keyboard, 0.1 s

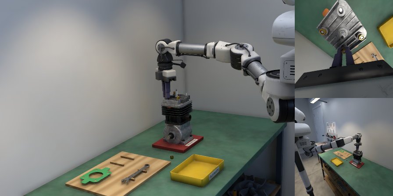R 64 433 1743, -1 100 0, 44 0 -90, 12. Base. Camera 680, -1 25 97, 100 6 0

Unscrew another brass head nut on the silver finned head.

> q4 x12
